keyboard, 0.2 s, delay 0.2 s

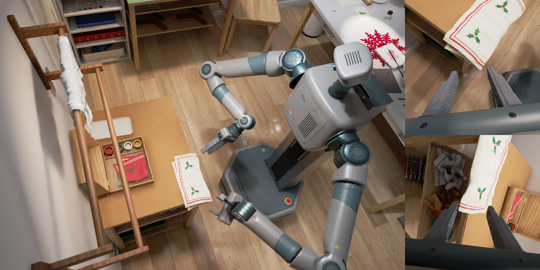R 199 1386 639, -67 66 -35, -59 -75 -29, 57. L 233 1353 356, -29 89 34, 45 -19 87, 58. Base. Camera 1448, 11 88 46, 99 -13 0

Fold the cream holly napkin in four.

R> d2 f4 k1 j2 z6 L> a4 f9 s3 i7 q3 l3 z6
